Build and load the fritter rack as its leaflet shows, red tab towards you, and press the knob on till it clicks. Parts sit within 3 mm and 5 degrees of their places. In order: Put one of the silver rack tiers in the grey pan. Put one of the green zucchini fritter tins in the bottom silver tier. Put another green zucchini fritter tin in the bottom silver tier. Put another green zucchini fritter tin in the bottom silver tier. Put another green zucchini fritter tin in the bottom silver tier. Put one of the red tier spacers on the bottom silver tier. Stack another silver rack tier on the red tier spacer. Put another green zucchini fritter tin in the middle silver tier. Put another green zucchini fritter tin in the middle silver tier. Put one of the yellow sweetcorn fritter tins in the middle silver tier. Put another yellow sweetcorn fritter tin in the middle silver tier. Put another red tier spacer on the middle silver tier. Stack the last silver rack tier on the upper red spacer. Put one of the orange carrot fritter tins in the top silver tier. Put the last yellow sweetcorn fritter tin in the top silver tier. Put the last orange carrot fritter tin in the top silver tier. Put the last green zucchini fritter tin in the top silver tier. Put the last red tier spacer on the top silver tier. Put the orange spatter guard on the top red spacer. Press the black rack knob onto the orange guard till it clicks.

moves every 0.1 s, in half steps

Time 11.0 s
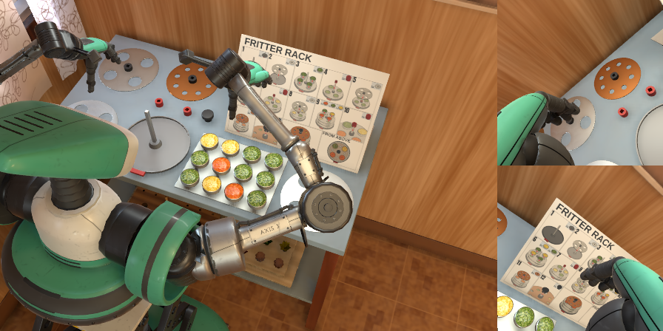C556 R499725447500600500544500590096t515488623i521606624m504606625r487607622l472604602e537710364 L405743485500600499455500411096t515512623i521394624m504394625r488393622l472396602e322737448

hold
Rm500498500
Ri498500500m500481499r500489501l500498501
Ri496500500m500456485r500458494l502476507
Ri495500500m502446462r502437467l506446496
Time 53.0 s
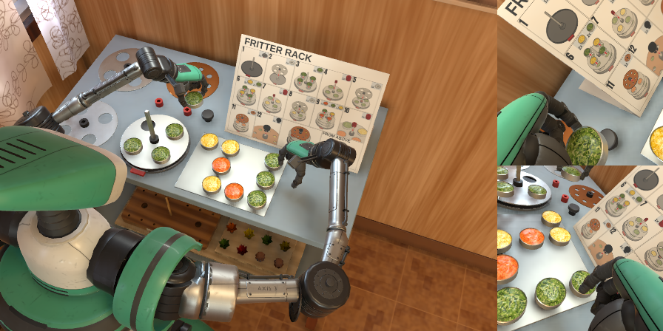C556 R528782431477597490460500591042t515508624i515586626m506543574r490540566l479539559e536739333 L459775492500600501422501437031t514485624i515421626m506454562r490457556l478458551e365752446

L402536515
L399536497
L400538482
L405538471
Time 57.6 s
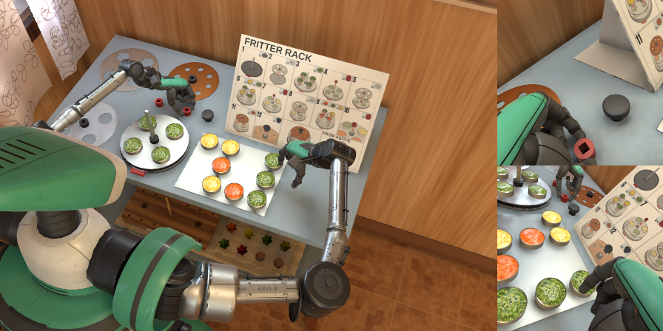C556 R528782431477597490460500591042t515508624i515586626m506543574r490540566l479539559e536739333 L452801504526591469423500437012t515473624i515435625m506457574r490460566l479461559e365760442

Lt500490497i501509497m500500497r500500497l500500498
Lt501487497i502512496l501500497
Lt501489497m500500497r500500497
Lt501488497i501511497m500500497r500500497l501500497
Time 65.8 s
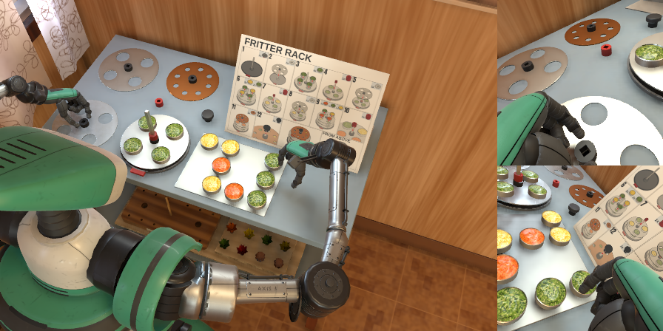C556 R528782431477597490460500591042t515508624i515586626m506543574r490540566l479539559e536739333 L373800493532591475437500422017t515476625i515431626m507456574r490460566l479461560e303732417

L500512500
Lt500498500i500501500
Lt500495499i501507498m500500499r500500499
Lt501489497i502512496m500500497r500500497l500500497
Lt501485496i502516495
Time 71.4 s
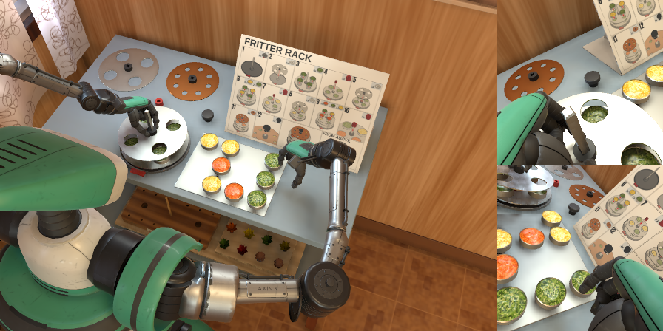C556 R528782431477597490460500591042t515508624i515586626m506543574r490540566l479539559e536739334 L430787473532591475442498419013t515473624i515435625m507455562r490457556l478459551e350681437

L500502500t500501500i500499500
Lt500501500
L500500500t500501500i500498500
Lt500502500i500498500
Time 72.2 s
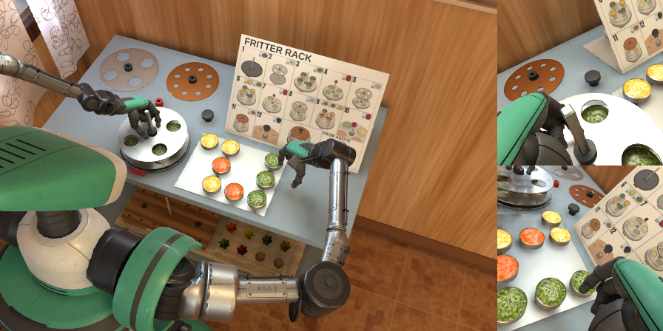C556 R528782431477597490460500591042t515508624i515586626m506543574r490540566l479539559e536739334 L430788473533591475442499419023t515480625i515428625m506456569r490459560l479461555e350681437

Lm500500505r500501506
L500500497m500500502r500501505l500500502
Lm500500502r500501503
Lm500500502r500500502l500500502
hold
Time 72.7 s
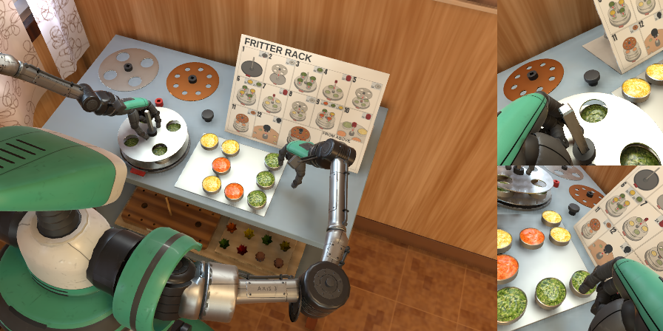C556 R528782431477597490460500591042t515508624i515586626m506543574r490540566l479539559e536739334 L430788472533591475442499419022t515479625i515427625m506456573r490460566l478461558e351681437

R494502501503496497500 L497490503l500500502
R484504500506488492500 L492472509m500500501
R475508502510480488500 L478466526t500496499i500503499
R471510504513476485500 L458478548t501492499i501507499m500500499r500500498l501500499
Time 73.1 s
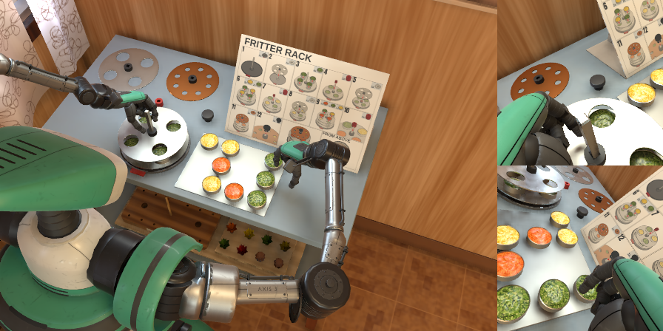C556 R525783431484598493451498587042t515508624i515586626m506543574r490540566l479539559e536739333 L427783476532591476442499419019t515477624i515429625m506456574r490460566l478461560e345682436

R470512509512474482500 L441496568t500498500i500501500m499500500r499500500l501500500e408572504
R470514511515472482500 L431502580t500502501m500500501r500500501e415582502
R470516511515472482500 L430498585m500500501r500500501
R471516510514474483500e499502504 L431490583t500502500
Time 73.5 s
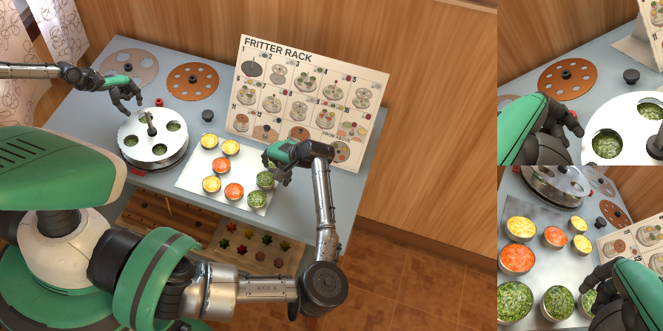C556 R519786434498600501435497576042t515508624i515586626m506543574r490540566l479539559e535741334 L414783492532591475442499419019t515477625i515429625m506456574r490460566l479461560e328697437

R470512511514474483500e499500507 L431488580
R470510511515474482500 L431494580
R472512508514476483500 L438500576
R479516506511480486500 L449504564
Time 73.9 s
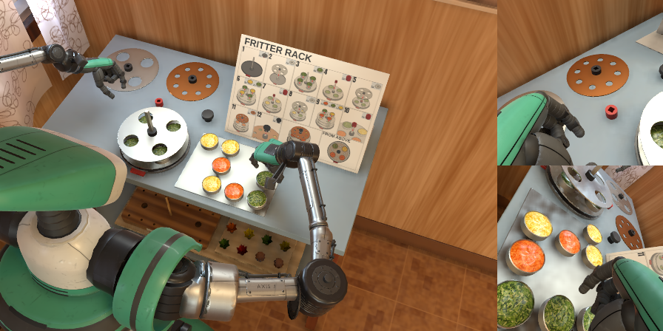C556 R514789436509599511422500563042t515508624i515586626m506543574r490540566l479539559e535741336 L401782508532591475442499419020t515478624i515429625m506456574r490460566l479461560e323708437

R489514504506486492500 L466502544
R497508500503492497500
L496498505
hold
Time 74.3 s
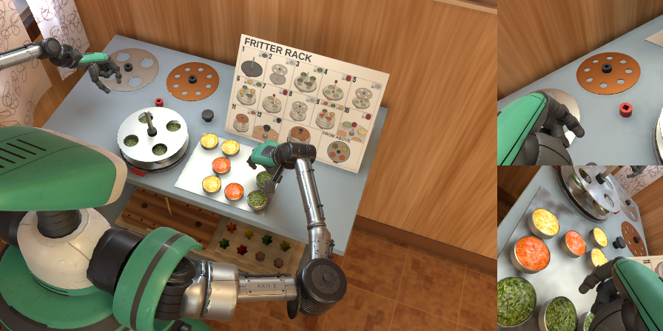C556 R513791437511598514419500559042t515508624i515586626m506543574r490540566l479539559e535742336 L397782513532591475442499419020t515478624i515429625m506456574r490460566l479461560e324710438

L500500500
R500508500
R500522500t500505500i500496500m500500499
R500532500t500502500i500499500m500501500
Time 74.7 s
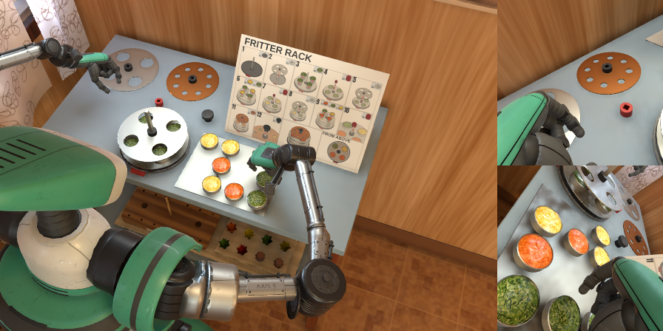C556 R513793437511598514419501559038t515510624i515584626m506543573r490540566l479539559e535743336 L397782513532591476442499419020t515478624i515429625m506456574r490460566l479461560e324710439

R500534500t500503500i500498500
R500528500t500507500i500493500m500500499r500500499l500500499
R498516499t500504500i500496500m500500501r500500501l500500501
R498506499t500503500i500496500r500500501
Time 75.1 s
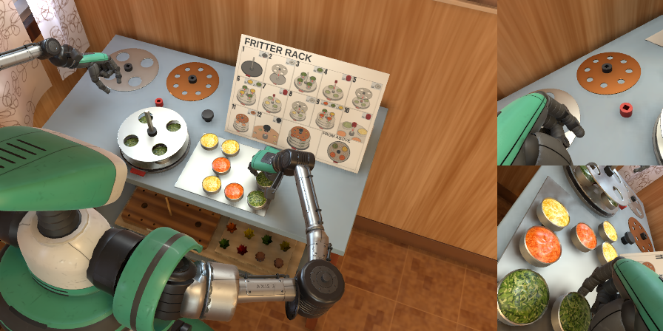C556 R513798437511598514419500559033t515514625i515580626m506544574r490540566l479539560e534745336 L397782513532591476442499419020t515478624i515429625m506456574r490460566l479461560e324710439

Rm500500501l500500501
Rt501508499i501491499m500500498r500501498l500500498
Rt501513498i501486498m500500497r500500497l501500497
Rt501514498i501486498m500500497r500500497
R497488500t501515498i501484498m500500497r500500497l501501497
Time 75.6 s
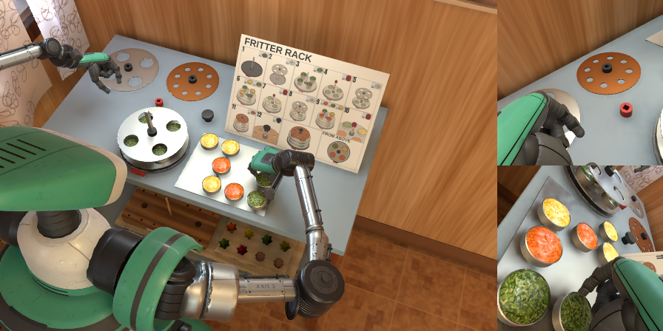C556 R513798437511598514419500559031t515515624i515578625m506544572r490540563l479539558e534745336 L397782513532591476442499419020t515478624i515429625m506456574r490460566l479461560e324710439

R493470502m500500497r500500497
R474458510t501515498m500500497r500500497l500500498
R445460517m500500497r500500497l500500498
R418468523
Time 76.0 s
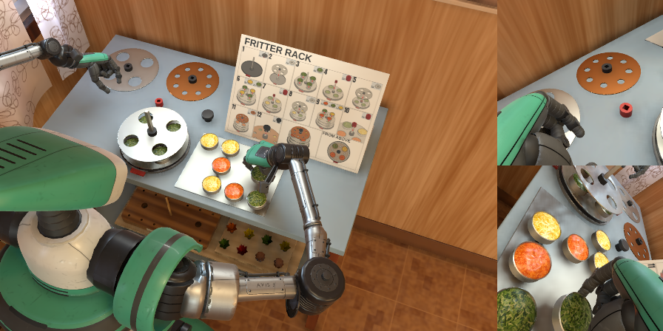C556 R507792439511598514419500559031t515515624i515578626m506544568r490540560l479539555e534744338 L397782512532591476442499419020t515478624i515429625m506456574r490460566l479461560e324710439

R405476528m500500497r500501497l500501498e493502543
R402478528
R400478527501500498500m500500497l500501498
R397478524m500501498r499501499
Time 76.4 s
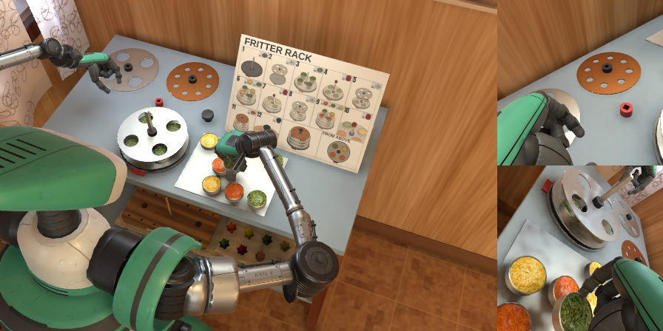C556 R488787444511598514419501559031t515515624i515578626m506544564r490541557l479541552e532745348 L397782513532591476442499419020t515478624i515429625m506456574r490460566l479461560e324710439

R396478523
R397478521
R397478521m500500499r500501499l500501499
R397480521e466500566
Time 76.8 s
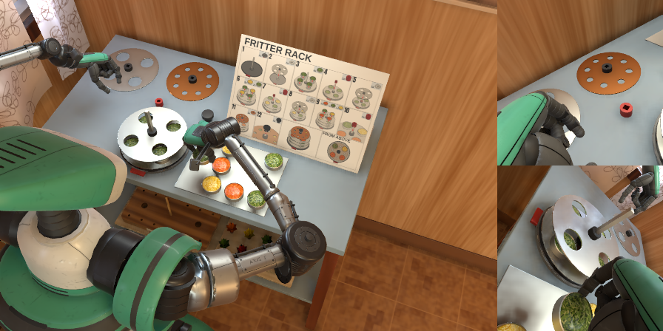C556 R466783449511598514419501559032t515515624i515578626m506545563r490542556l478541551e526747361 L397782513532591476442499419020t515478624i515429625m506456574r490460566l479461560e324710439

R397480521e462496568
R398484522
R403490526
R419502526
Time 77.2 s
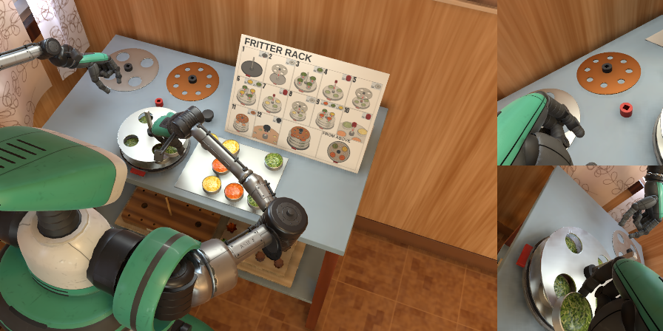C556 R446780454511598514419501559031t515515624i515578626m506545562r490542556l478542551e517747375 L397782513532591476442499419020t515478624i515429625m506456574r490460566l479461560e324710439

R444514521
R470518511
R489510504
hold
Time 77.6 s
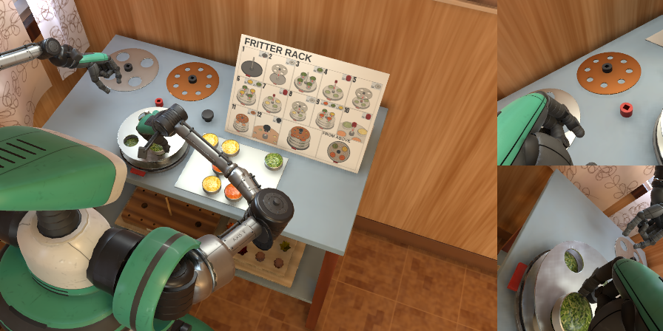C556 R437783458511598514419501559031t515515624i515578626m506545562r490542556l478542551e512748380 L397782513532591476442499419020t515478624i515429625m506456574r490460566l479461560e324710439

R500500500
hold
R500502500
R500508500
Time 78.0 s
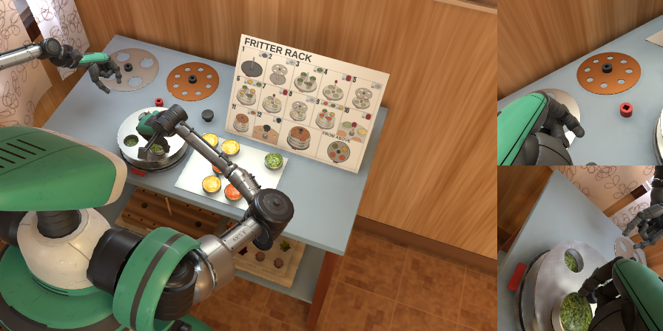C556 R437783458511598514419500559031t515515624i515578626m506545562r490542556l478542551e511748380 L397782513532591476442499419020t515478624i515429625m506456574r490460566l479461560e324710439

R500514500
R500514500
R500508500t500508499i501492499
R500504500t499500500i500499500
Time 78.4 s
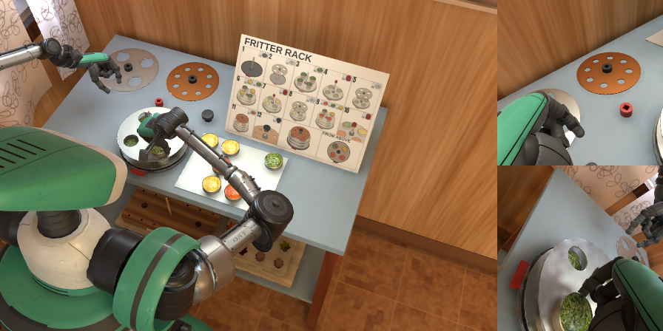C556 R437786458511598514419500559032t515515624i515578626m506545562r490542556l478542551e511749380 L397782513532591476442499419020t515478624i515429625m506456574r490460566l479461560e324710439

R500502500t500499500i500501500
Rt500499500i500502500
Rt500498500i500502500
Rt500498500i500503500
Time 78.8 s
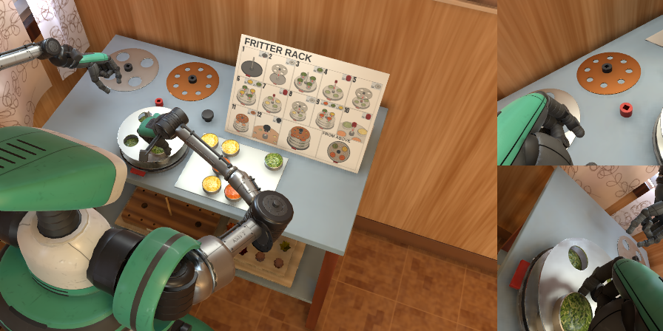C556 R437786458511598514419500559035t515512624i515581626m506545562r490542556l478542551e511750380 L397782513532591476442499419020t515478624i515429625m506456574r490460566l479461560e324710439

Rt500495500i500506500m500499504r500500503l500499503
Ri500505500m500499506r500499503
Rm500500506r500498507l501498506
R506484499500506500500m500500506r500500504l500499503
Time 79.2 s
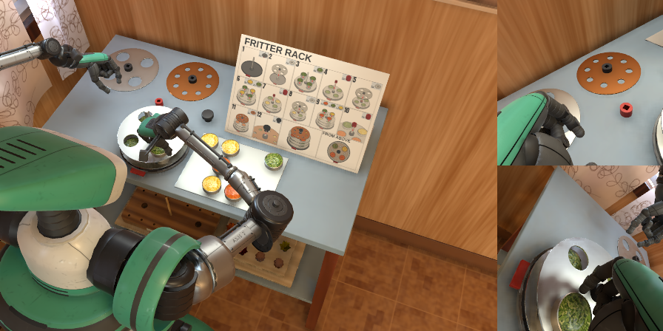C556 R437786458511598514419500559042t515508624i515586626m506544568r490541560l478540554e511750380 L397782513532591476442499419020t515478624i515429625m506456574r490460566l479461560e324710439

R516464500499512502500m500500506r500500504l500500503
R544464500500520503500r500500502l500500502
R574478499499528504500r500500502
R596492497498534506500t500501500r500500502
